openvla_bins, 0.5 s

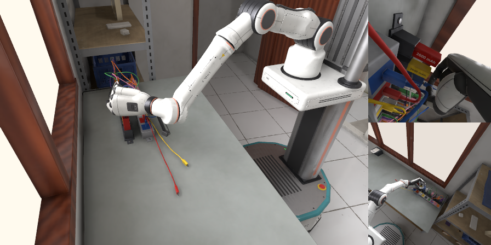R -257 -107 1005, -39 -43 81, -92 18 -34, 0, tips 25 55 154, 26 77 156, 9 64 89, -14 61 80, -31 59 72. Base. Camera 651, 0 -80 -61

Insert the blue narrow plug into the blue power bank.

130 128 127 128 128 128 0 128 128 128 128 128 128 128 128 128 128 128 128 128 128 128 128 128 128
